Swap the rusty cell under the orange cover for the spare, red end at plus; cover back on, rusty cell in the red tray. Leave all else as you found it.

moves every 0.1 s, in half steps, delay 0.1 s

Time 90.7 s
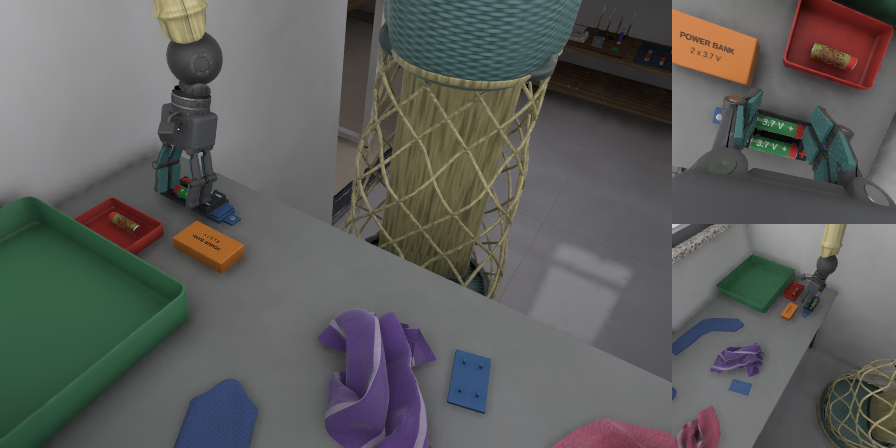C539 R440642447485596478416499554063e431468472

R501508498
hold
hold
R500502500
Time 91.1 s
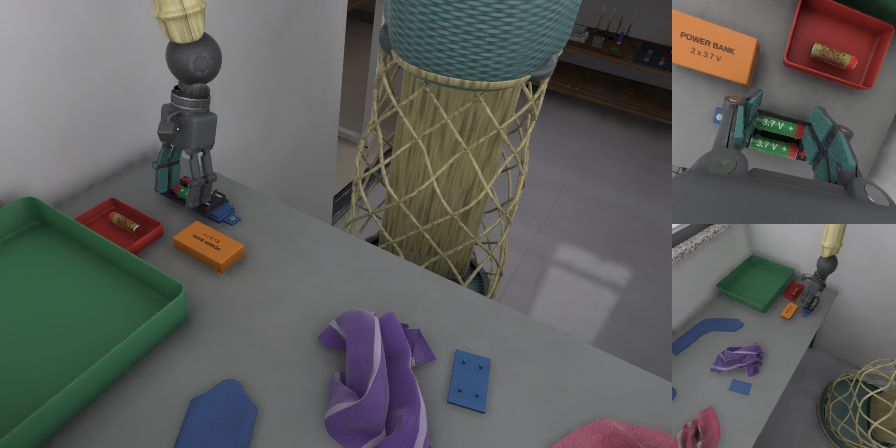C539 R440642447486596478416500554063e431468473

R500498500
hold
R500496500
hold
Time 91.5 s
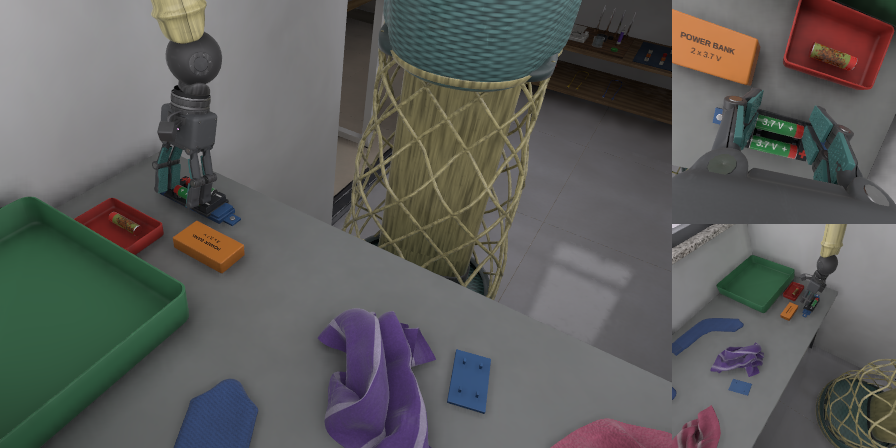C539 R440642447485596477416500554063e431468474

hold
hold
R501498498500500500510
R500498500500500500515
hold
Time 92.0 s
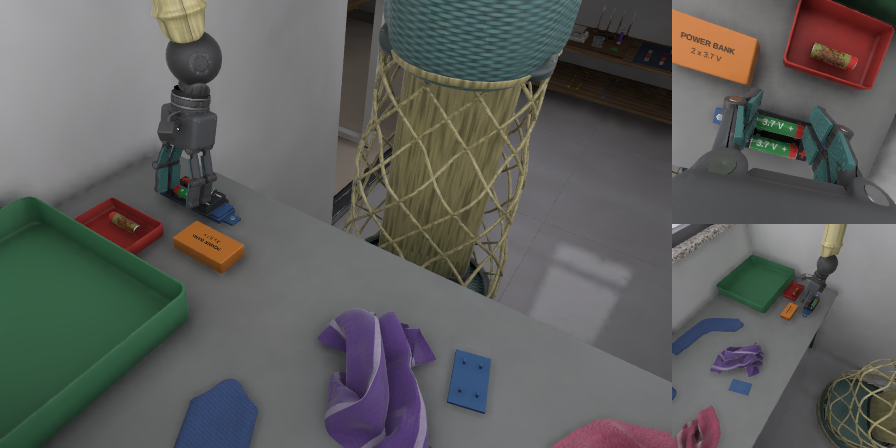C539 R440642447486596477416500554063e430468474

R502500501
hold
R500498500500500500534
R500488500
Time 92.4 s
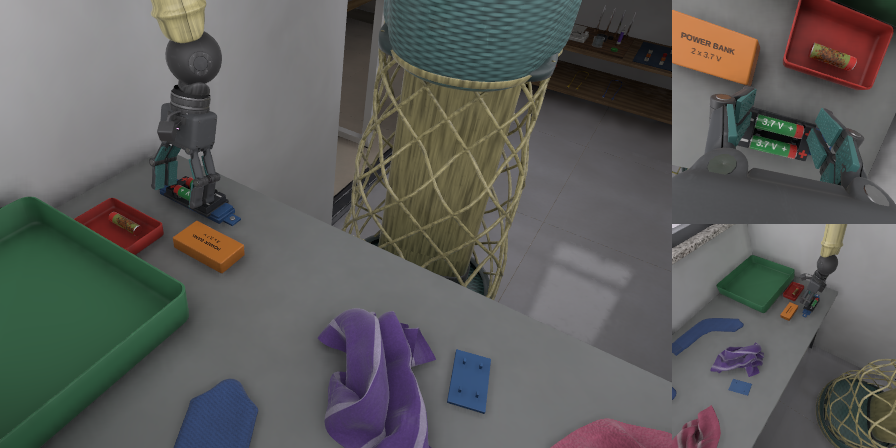C539 R440642447486596477416500554081e430468474

R503476495e519476500
R516474477e536474482
R528480454
R536488436e546492458
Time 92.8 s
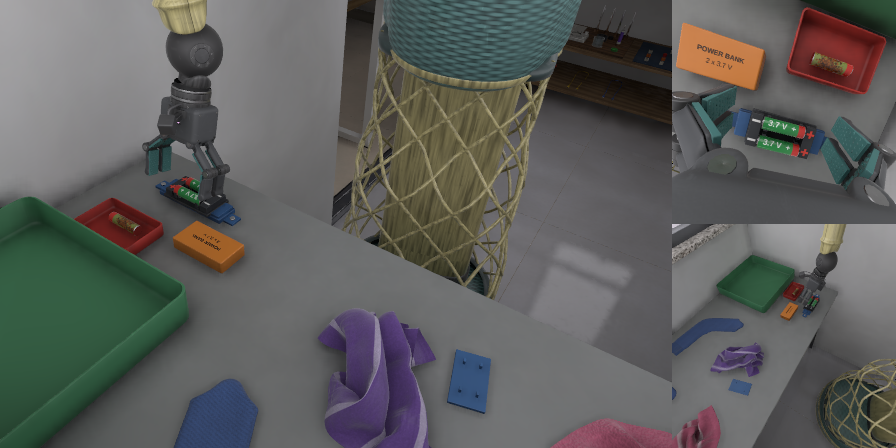C539 R442637444486596477416500553112e434464473

R542496427
R543502428
R543506428
R536512440
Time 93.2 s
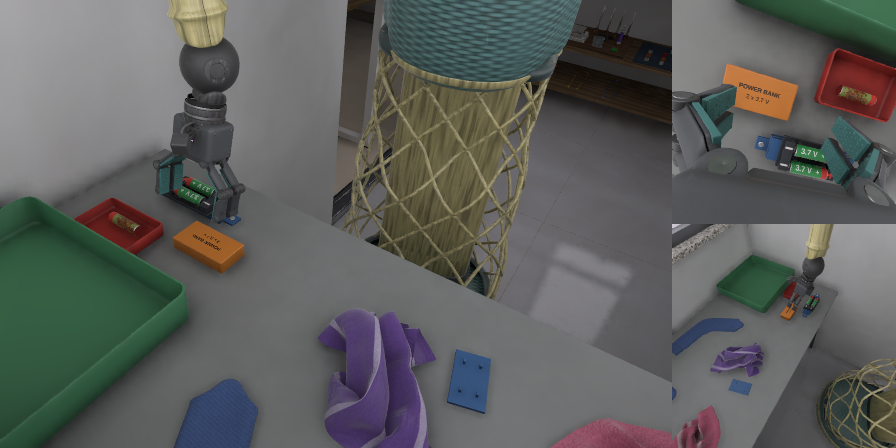C539 R451637429486596477416500554112e447463462

R526518457
R513522478
R503522495
R500514500
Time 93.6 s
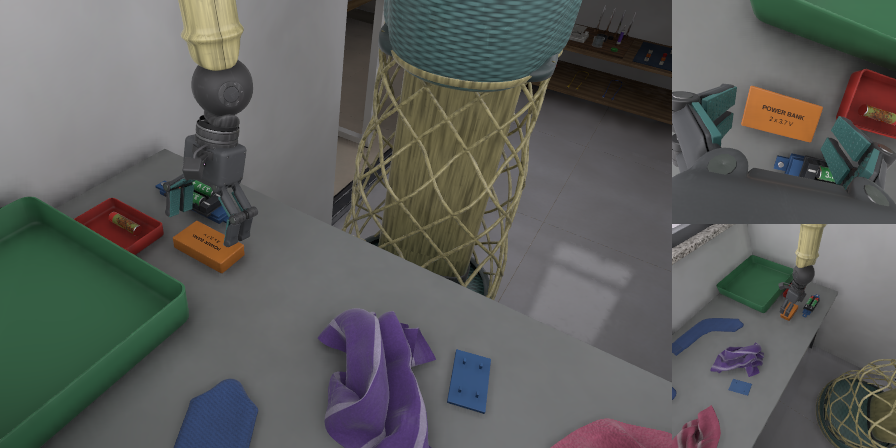C539 R455641421485596478416500554112e454467453

R500504500
hold
hold
R500516500
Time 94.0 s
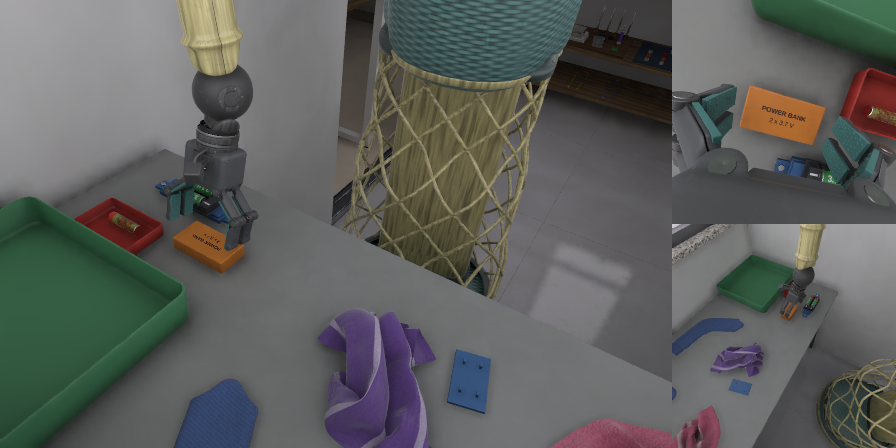C539 R455642421486596477416500554112e453469452

R500532500
R500536500e487536487
R500528500
R502520501
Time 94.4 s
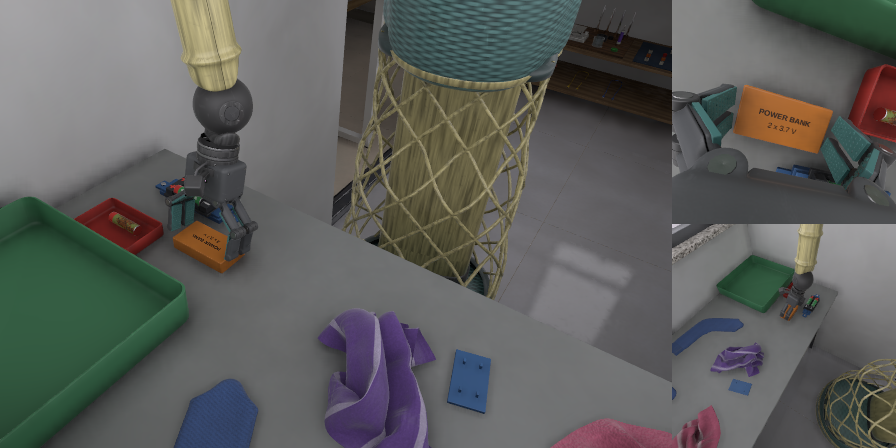C539 R455649421486596477415500553112e450474451

R500512500
hold
R500502500
R502500501499500502482
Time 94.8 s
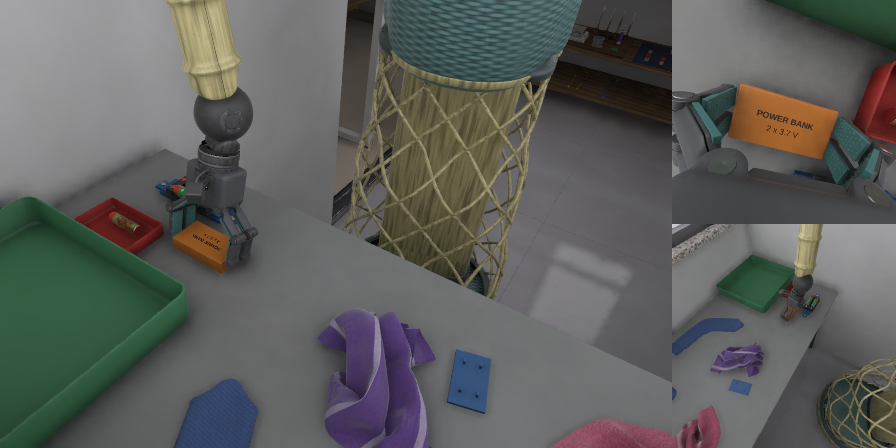C539 R455651421486596477416500554112e449478450

hold
hold
hold
R500496500
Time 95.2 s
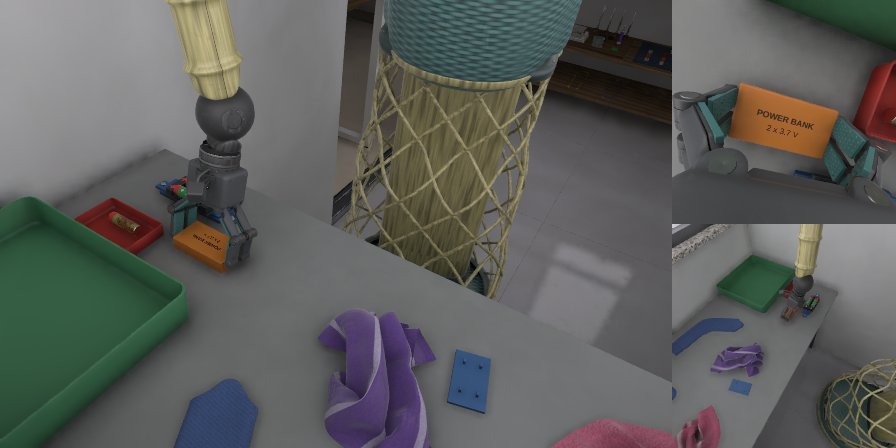C539 R455651421485596477416500554107e448478450

R500486500
R501472503
R495452516503500499500
R487438537505500499500
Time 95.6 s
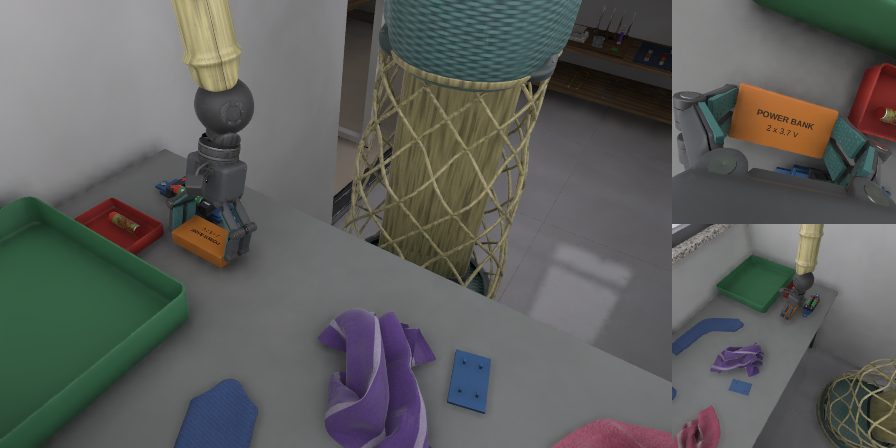C539 R455647421485596477416500553107e449475451

R477448565508500498500e505442538
R470470589508500498500e483464544
R465490598507500500500e459484548
R466502596507502500500e453496547
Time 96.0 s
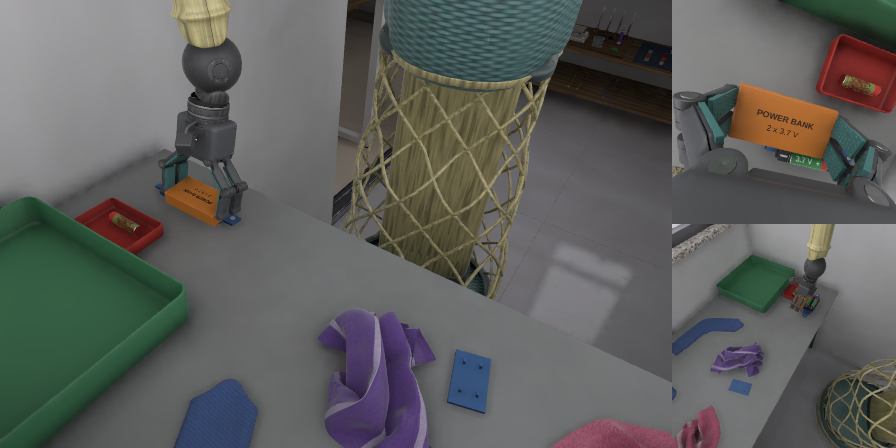C539 R449637437486597481415498553107e448463460

R474508578508502498500e464504532
R483512555507500500500e480508514
R492508528506500501500e496506500
Re503502495
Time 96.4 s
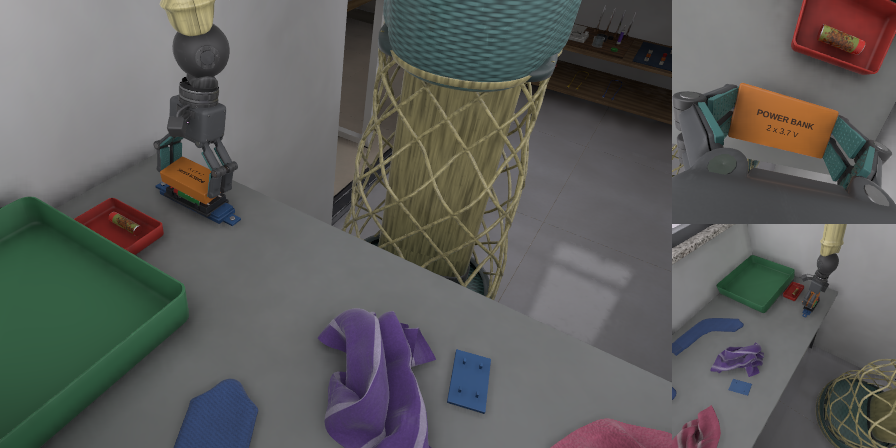C539 R444639452487598486416496554107e439463468

hold
hold
hold
R500502500e503502495
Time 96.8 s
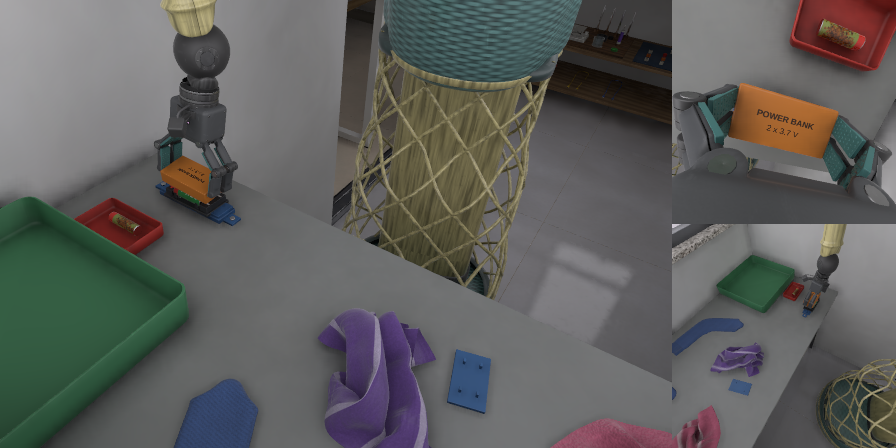C539 R444640452487598487416495554107e440464467

R498506499e508506486
R499508497e512508479
R501508498e513506482
Re508504491
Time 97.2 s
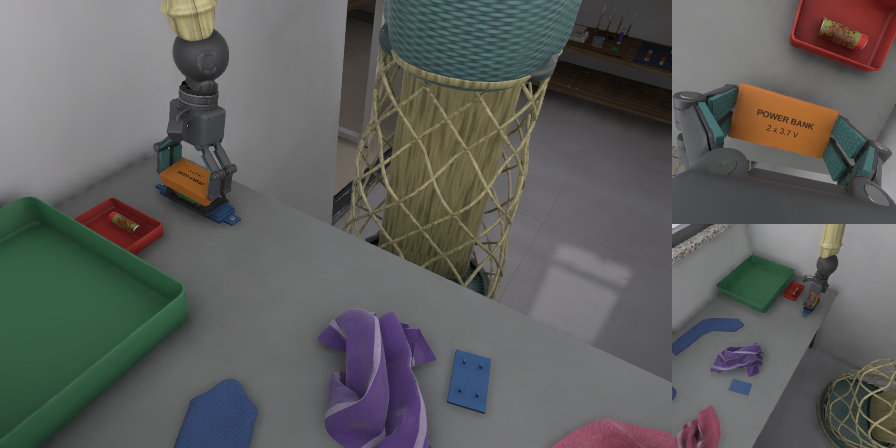C539 R443641452487598487416496554107e441465465

hold
hold
hold
R502502501
